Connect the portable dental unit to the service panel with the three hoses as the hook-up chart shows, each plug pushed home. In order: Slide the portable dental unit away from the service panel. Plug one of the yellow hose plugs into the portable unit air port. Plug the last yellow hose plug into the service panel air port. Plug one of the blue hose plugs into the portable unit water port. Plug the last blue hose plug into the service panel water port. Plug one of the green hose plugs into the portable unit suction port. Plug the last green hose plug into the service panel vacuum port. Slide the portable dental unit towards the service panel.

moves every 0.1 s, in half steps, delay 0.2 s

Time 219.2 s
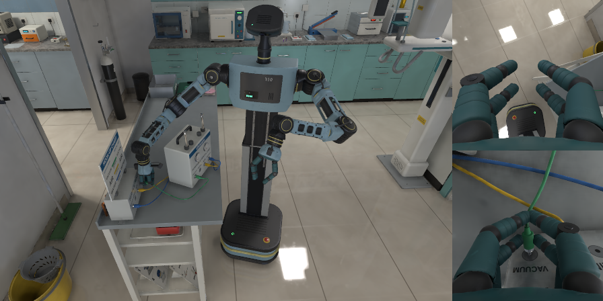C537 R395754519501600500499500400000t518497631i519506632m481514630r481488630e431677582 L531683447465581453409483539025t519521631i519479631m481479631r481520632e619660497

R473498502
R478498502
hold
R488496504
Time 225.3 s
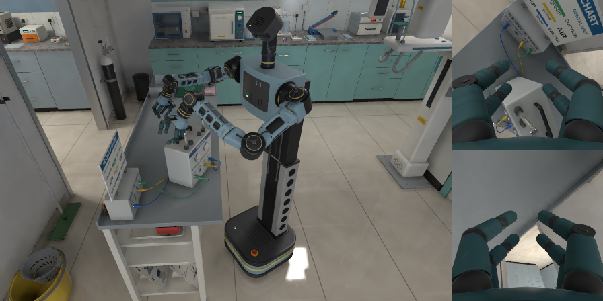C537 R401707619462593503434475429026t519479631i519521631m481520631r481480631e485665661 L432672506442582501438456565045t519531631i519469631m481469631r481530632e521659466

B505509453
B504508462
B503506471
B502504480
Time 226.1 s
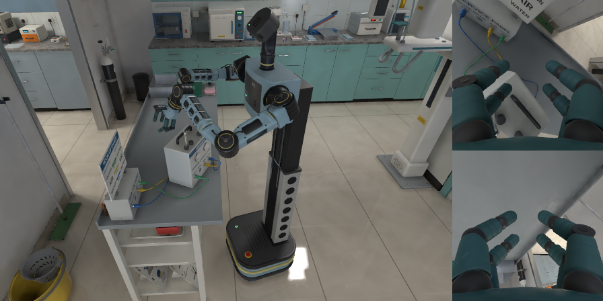C537 R417707646464593512419475446026t519479631i519521631m481520631r481480631e508665667 L422672529444582514455456578045t519531631i519469631m481469631r481530632e500659469

R511504489497502501500t500505500i500495500m500495500r500505500 L507500509503496499500
R521514480494506504500 L512502524506492496500
R539530462486510507500t500501500i500499500m500498500r500501500 L520508553511486489500
R559546444479516509500t500506498i500490497m500489497r500510497 L532512582517478483500
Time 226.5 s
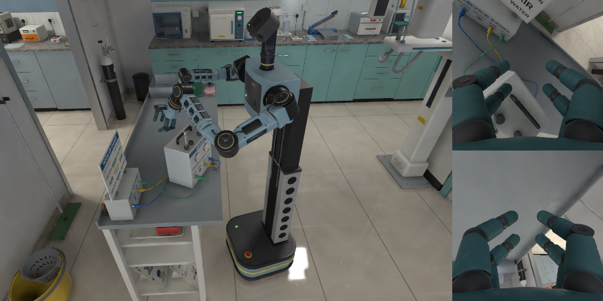C537 R418708645464592511419475447021t519482631i519519631m481518631r481482631e509665667 L422672529444582514454455577045t519531631i519469631m481469631r481530632e500659470

R578562424472522510500t500501500i500499500m500499500r500501500 L547520607520470476500
R592572410466526510500t500505498i500492497m500492497r500509497 L560528619521464470500e479498584
R600578402458528507500t500499501i500503501m500504501r500497501 L570540610518460466500e479486574
R603580399452528502500 L573550587512460464500e485486559
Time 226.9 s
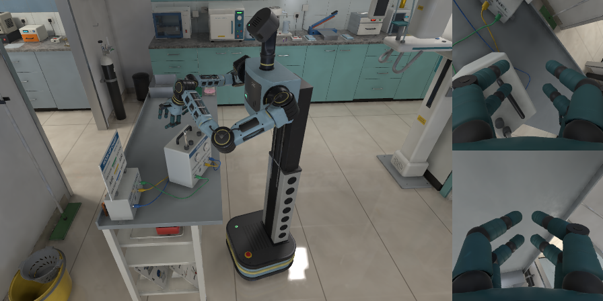C537 R427716636460591504416465458012t519485630i519513630m481512630r481487630e518672664 L427675543451586515440454566045t519531631i519469631m481469631r481530632e497660478

R603580399443528497500i500504502 L575560554509462463500e495500539
R603580399434526493500 L571564526506466464500e501506520
R597578408424524487500 L559556509503472471500e504510506
R592574416416522484500 L542542502502480479500
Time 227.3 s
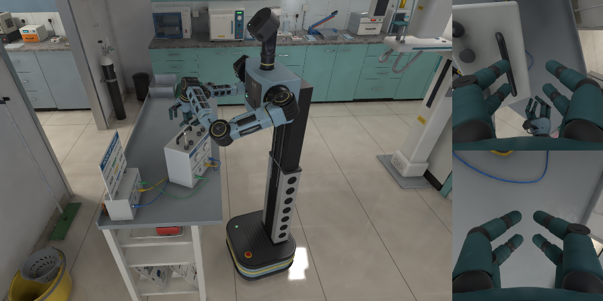C537 R444729619458590485412456484014t519485631i519515631m481515631r481485631e536680655 L439684557466593512419465546045t519531631i519469631m481469631r481530632e494659488

R581564431411520479500 L524524499
R569556446409520479500
R557550460407516480500e520514465
R547548469408514482500e502532453
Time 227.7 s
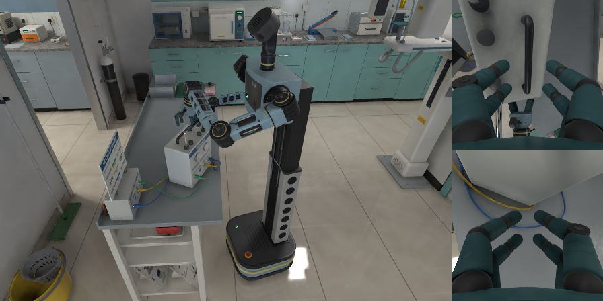C537 R459741605463578450407465514015t519485631i519516631m481515631r481485631e551681647 L445690558475596510411474536045t519531631i519469631m481469631r481530632e495660489

R536546474410510488500
R530544478418508491500
R522534483435506495500
R515524489454504497500
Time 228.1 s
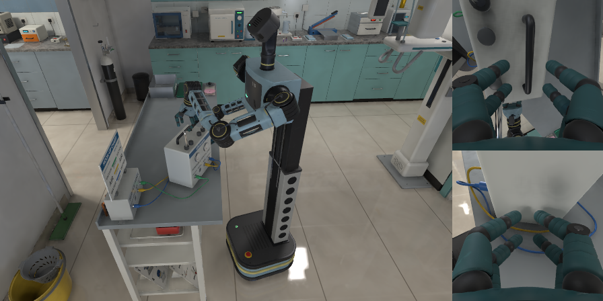C537 R466749599465548419407489534015t519485631i519516631m481515631r481485631e554685640 L445691558476597510410474536045t519531631i519469631m481469631r481530632e495661489

R509512493475502498500
hold
hold
hold
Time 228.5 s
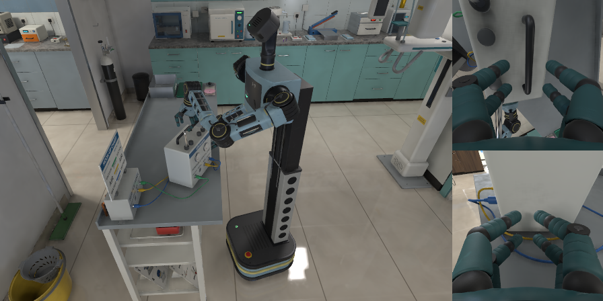C537 R469753597464526411407500538015t519485631i519516631m481515631r481485631e548691634 L445691558476597510410474536045t519531631i519469631m481469631r481530632e495661489

hold
hold
hold
R502502501
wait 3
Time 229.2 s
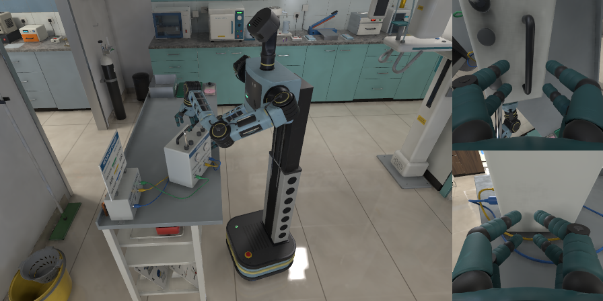C537 R469753597464526410407500537015t519485631i519516631m481515631r481485631e548691634 L445691558476597510410474536045t519531631i519469631m481469631r481530632e495661489

R500498496 L501506498
R499498491 L498516499
R497498486 L495528502
R494498483 L492538503
R493498480 L490544504
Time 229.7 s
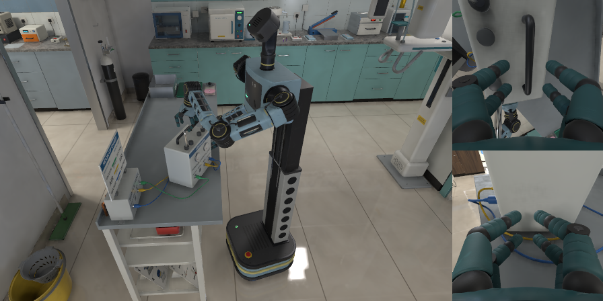C537 R468753597464526410407500537015t519485631i519516631m481515631r481485631e547691634 L445692558476597510410474536045t519531631i519469631m481469631r481530632e495661489

R493498480 L490546504
R494498483 L492540503
R495498485 L495534502
R496498488 L497524501
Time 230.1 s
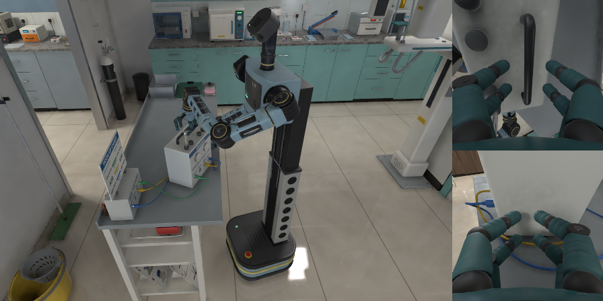C537 R467753594464526410407500538015t519485631i519516631m481515631r481485631e547692633 L443699559476597509410474536045t519531631i519469631m481469631r481530632e496663490

L497516501
R500498494 L500508500
hold
hold
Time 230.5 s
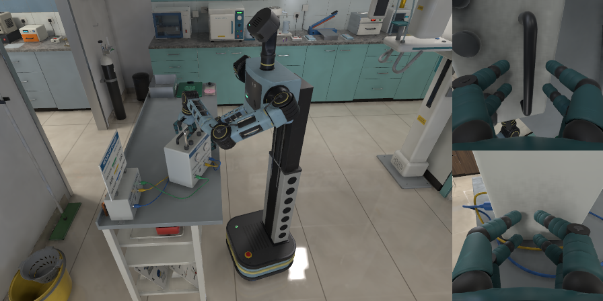C537 R466753592464526410407500537015t519485631i519516631m481515631r481485631e546692632 L442704560476597510410474536045t519531631i519469631m481469631r481530632e496664491

Lt500495500i500505500m500505500r500494500
hold
Lt500495500i500505500m500505500r500494500
Lt500495500i500505500m500505500r500493500
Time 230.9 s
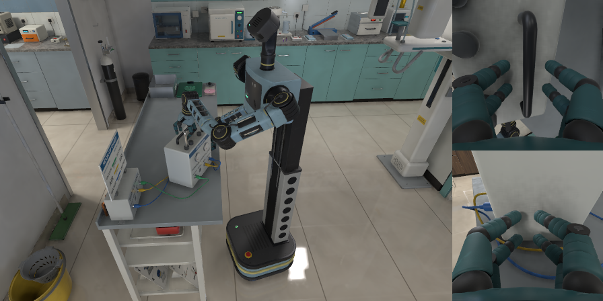C537 R466753591464526410407500537015t519485631i519516631m481515631r481485631e546692632 L442704560476597510411474536041t519528631i519471631m481471631r481528632e497664491

Lt500494500i500505500m500505500r500493500
Lt500494500i500505500m500505500r500493500
Lt500494500i500505500m500505500r500493500
Lt500494500i500505500m500505500r500493500
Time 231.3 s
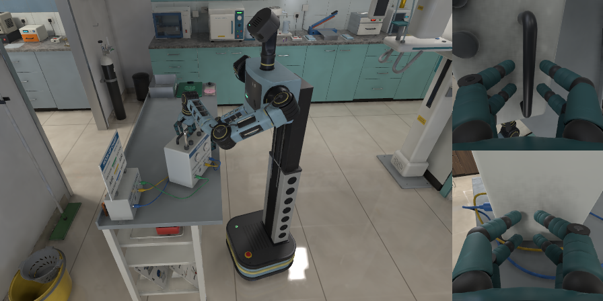C537 R466753591464526410407500537015t519485631i519516631m481515631r481485631e546692632 L442704560476597510411474536027t519521631i519478631m481478631r481519632e497664491

Lt500494500i500505500m500505500r500493500
Lt500494500i500505500m500505500r500493500
Lt500494500i500505500m500505500r500493500
Lt500494500i500505500m500505500r500496499
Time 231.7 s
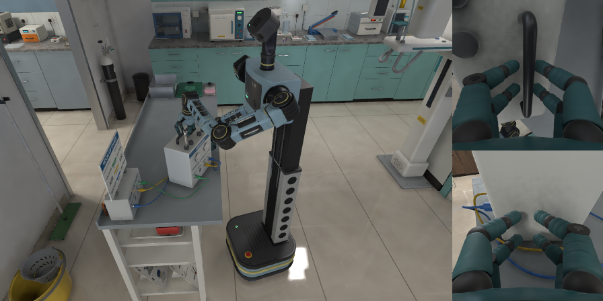C537 R466753591464526410407500537015t519485631i519516631m481515631r481485631e546692632 L442704560476597510411474536016t519514631i519482631m481482631r481512632e497664491

Lt500499500i500505500m500505500r500499499
Li500505500m500505500
Li500505500m500505500
Li500505500m500506500
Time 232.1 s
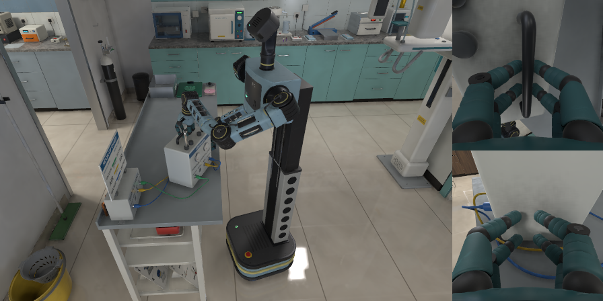C537 R466753591464526410407500537015t519485631i519516631m481515631r481485631e546692632 L441704560476597510410474536006t519511632i519488631m481488631r481510632e496664491

Li500506499m500500499
Lt500487494i500516491m500517491r500481491
Lt500476486i500531478m500532478r500465477
Lt500469479i500540465m500541465r500457464
Lt500472481i500538467m500539467r500460466
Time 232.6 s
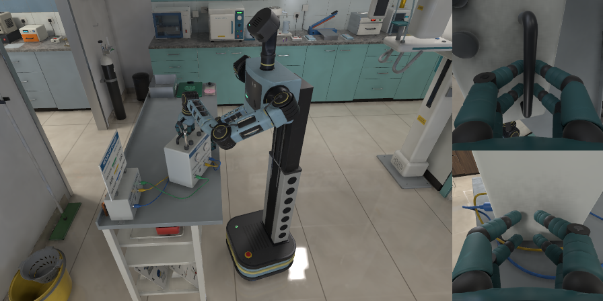C537 R466753591464526410407500537015t519485631i519516631m481515631r481485631e547692632 L441704560476597510410474536000t519509631i519493631m481492631r481509631e497664491

Lt500474483r500462468
Lt500476485i500536469m500537469r500465470
hold
hold
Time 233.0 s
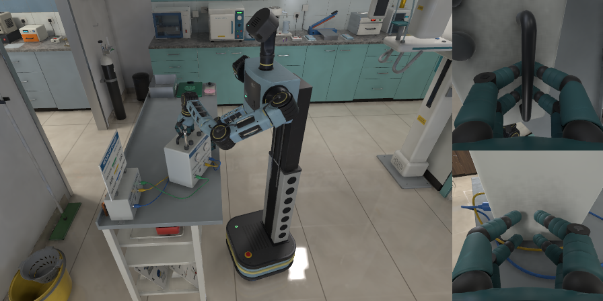C537 R466753591464526410407500537015t519485631i519516631m481515631r481485631e547692632 L441706560476597509410474536000t519505628i519496629m481495629r481504629e497665491

hold
hold
hold
R505496498
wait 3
R505498493 L507482499
R503498488 L505478498
R500498485 L505474498t500476484r500464469
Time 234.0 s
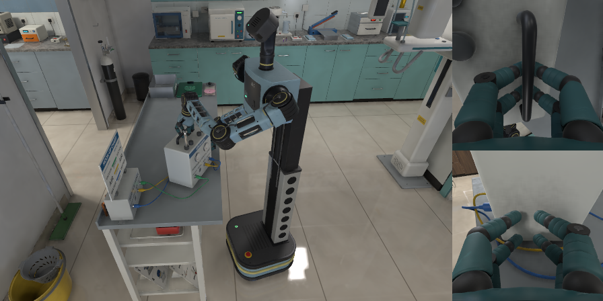C537 R466753591464526410407500537015t519485631i519516631m481515631r481485631e547692632 L441706560476597509410474536000t519505628i519496629m481495629r481504629e497665491

R500498485 L504468500
R500498485 L504466500
R502498486 L504464500
L504464500
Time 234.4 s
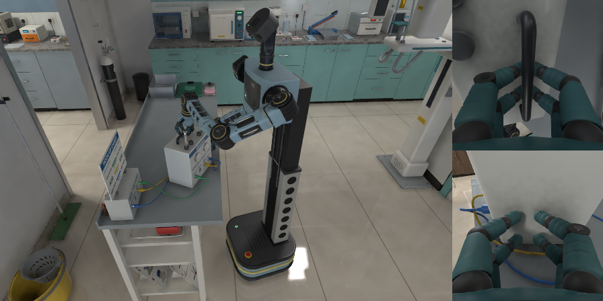C537 R465753589464526410407500538015t519485631i519516631m481515631r481485631e547693631 L441705560477597509410475536000t519505628i519495629m481495629r481504629e497664491

hold
hold
R503496486 L505466498
R502496484 L506466496
R501496481 L507468492
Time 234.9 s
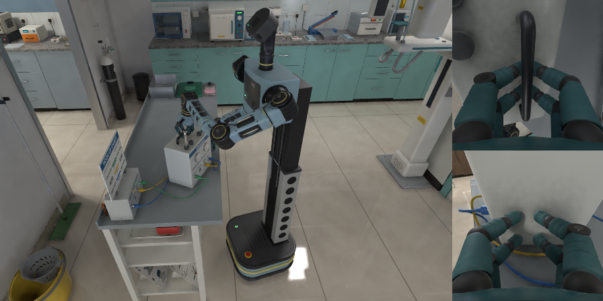C537 R465753589463526411408501538015t519485631i519515631m481515631r481485631e547693631 L441705560477597509410475536000t519505628i519495630m481494630r481504629e497664491

R500496478 L508468490
R499496476 L507468488
R498496473t500499501 L506468485
R496496468i500501502 L505468483
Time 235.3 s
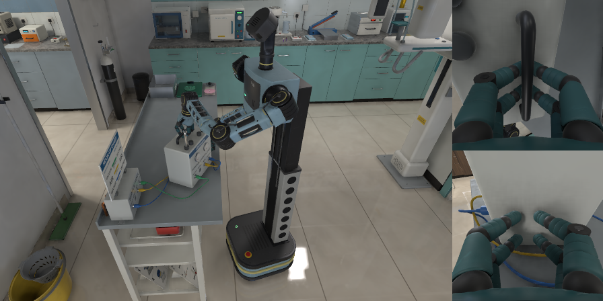C537 R465753589463525411408501538015t519485631i519515630m481515631r481485631e547693631 L441705560476597509410475536000t519505628i519495630m481494630r481504629e497665490

R495496464 L504468478
R495496459 L502468473
R494496455 L502468468
R494496450 L501468466
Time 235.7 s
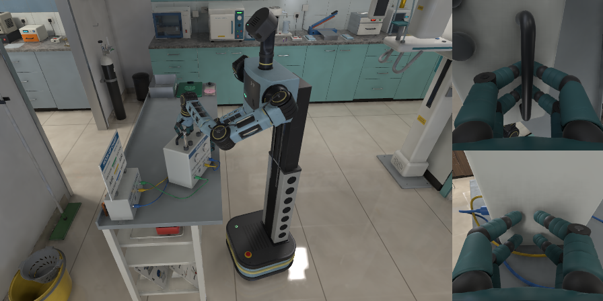C537 R464753588463525410408501538014t518486631i519516631m481515631r481485631e547693630 L440705558476597509410474536000t519505628i519495630m481494630r481504629e497665488

R493496448t500497501 L500470461
R492496445 L501470460
R493496443t500495502i500498501 L501470460
R494496439t500493503i500496501 L500470457
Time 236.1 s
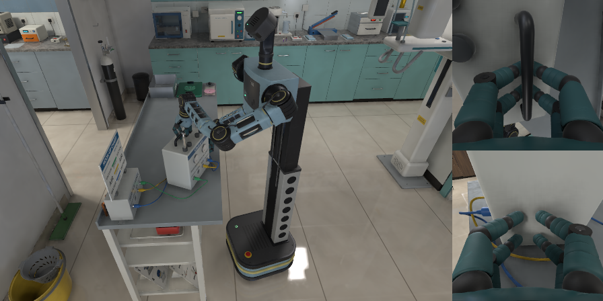C537 R462753585462525411408501539014t518488630i519518631m481515631r481485631e546694628 L438705555476597509410474536000t519505628i519495630m481495630r481505630e497665486

R494496439t500492503 L500470457
R494496439t500491503i500494501 L500472457
R493496441t501490503i500493500 L501472460
R493496441t501489503 L501472460
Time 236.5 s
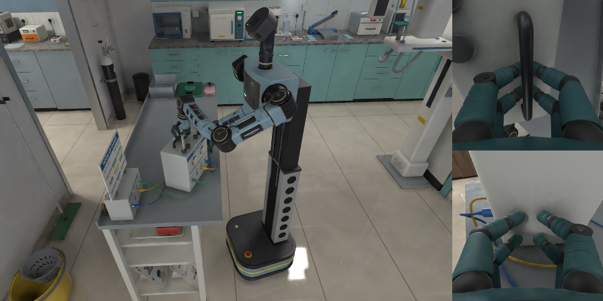C537 R460753580462525411408501539015t518488630i519519632m481515631r481485631e546695626 L437705550476597509410474536000t519504628i519495630m481495630r481505630e498664483

R493496441t501489504i500493500 L503470460
R495496444i500494500 L503470460
R495496444t500490504 L502470462
R493496441 L501472460
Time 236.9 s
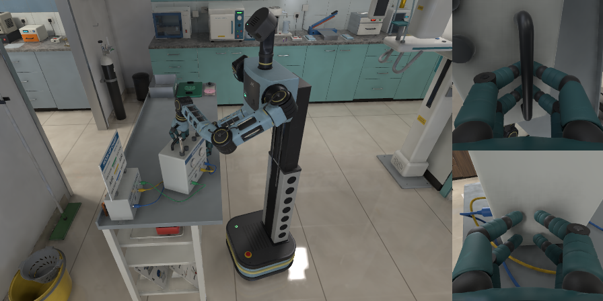C537 R459753576463525411408501539014t519486630i519516632m481515631r481485631e544695625 L435705546476597509410474536000t519504628i519495630m481495630r481505630e498664481

R492496441t500489504 L499472459
R490496438 L500472457
R492496441i500498500 L499472459
R492498441t500488504 L499472459
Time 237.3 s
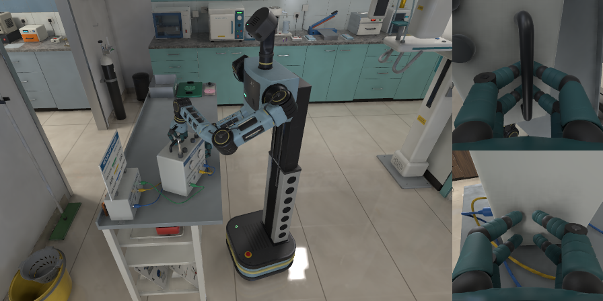C537 R458753572463524410408501538011t519486631i519513631m481515631r481485631e543696623 L434705542476597509410474536000t519504628i519495630m481495630r481505630e499664478

R492498441i500499500 L499472459
R490498438t500487504i500501500 L500472457
R490498438t500486504 L501472455
R490498438t500485504i500502500 L501472455
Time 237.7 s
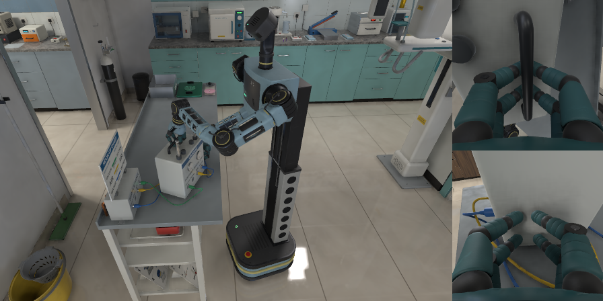C537 R456753569464524410407501538009t519487630i519512631m481515631r481485631e542697622 L432705539476597509410474536000t519504628i519495630m481495630r481505630e499664476

R490498440t500484505i500502501 L500474457
R490498440t500483505i500503501 L500474457
R490498440 L500474457
R490498438t501483505i500503501 L501474455
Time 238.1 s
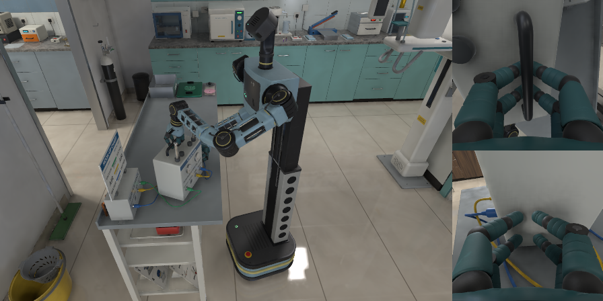C537 R455753564464524410407501537010t518487630i519513630m481515631r481485631e540698620 L431705534476597509410474536000t519504628i519495630m481495629r481505630e500663474

R490498438 L501474455
R489496437t500483506i500503502 L501476455
R489496437t500483506 L501476455e499494497
R489496437i500503501 L501476455
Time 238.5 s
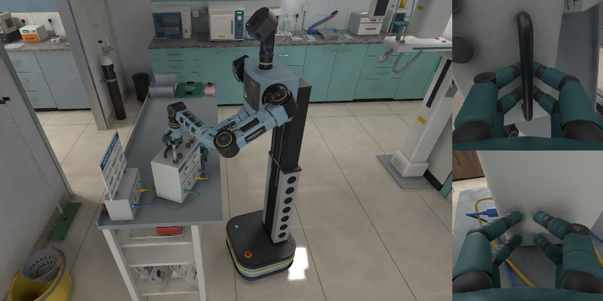C537 R453753560464524410407501537014t519485630i519515631m481515631r481485631e538699618 L429705530476597509410474536000t519504628i519495630m481495629r481505630e501663472

R489498437 L500476457
R488498439i500501500 L502476458
R489498442t500488503 L501476460
R491498447i500499500 L503476465
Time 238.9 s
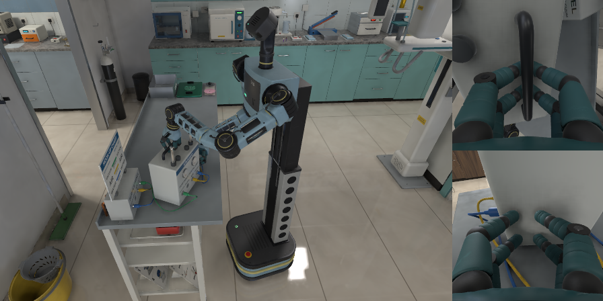C537 R452753556465524409407501536020t519481633i519517632m481515631r481485631e536699616 L428705526476597509410474536000t519504628i519495630m481495629r481505630e501663470

R492500451t500491502 L505478467
Rt501492502
Rt501493502
Rt501495502
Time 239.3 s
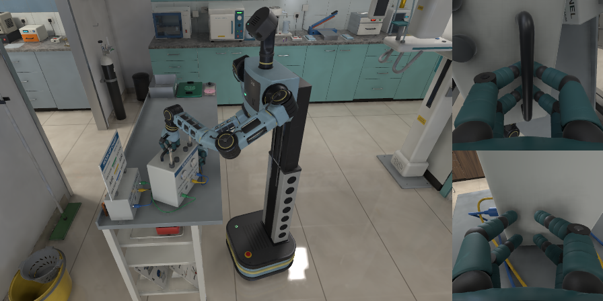C537 R451753554465524409407501536021t518479632i519516631m481515631r481485631e535699615 L427705524476597510411474537000t519504628i519495630m481495630r481505630e502663470

R497498464t500499501i500498500m500499500r500501500
Rt500506498i500494498m500494498r500506498
Rt500511497i500489496m500489496r500511496
R502498475t500513496i500486495m500487495r500513495 L511480489
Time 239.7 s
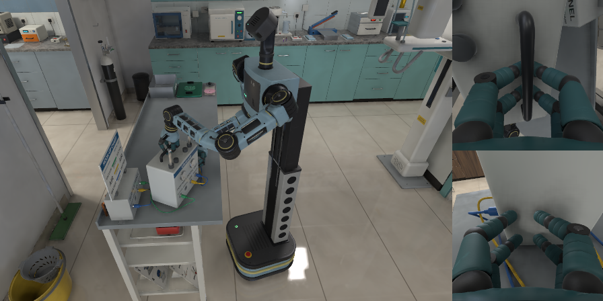C537 R451753552465524409407501536020t519480632i519516631m481514631r481486631e535699615 L426705522476597510411474536000t519504628i519495629m481495630r481504630e502663469

R502496484t500514495i500484493m500487494r500513494 L511486494
R501496492t500510497i500490496m500492496r500508496 L510494496
R500496500t500498502i500512504m500509503r500490503 L510500497
R501496503t500496504 L512500498
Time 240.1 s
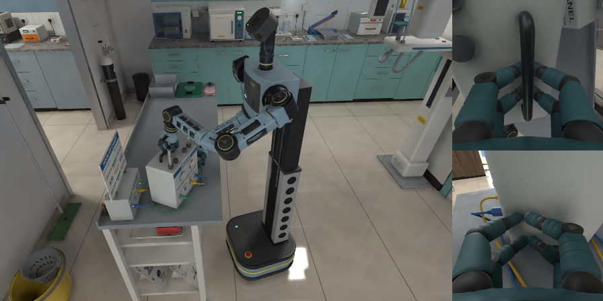C537 R452753550465525410407500536000t518487628i519502626m481506628r481494628e536699615 L426705522476596510411474536000t519505628i519496629m481496629r481505630e501663470

Rt500495504i500513505r500491503
Rt500496503 L519496495
Rt500496502
hold
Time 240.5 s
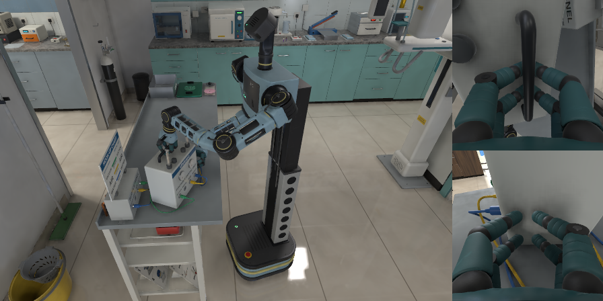C537 R451753551464525410407501537012t519486631i519514630m481514631r481485631e536699615 L424706523475596510411473536000t519505628i519497629m481497629r481505630e501662471

R508496497 L510496497500500500500
Rt500495501 L510496497
R507496499
Rt500495501
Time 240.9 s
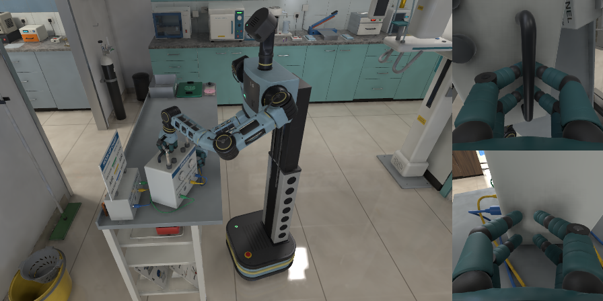C537 R451753552464526410407501537014t519486631i519515631m481515631r481485631e537699615 L424706523475596510411473536000t519505628i519497629m481497629r481505630e501663471

hold
L514494497
Rt500498500 L510498497
Rt500499500 L505500498t500484490i500525482m500525482r500473481
Lt500496498i500507497m500507497r500493497
Rt500501500 Lt500502500i500499500m500499500r500502500
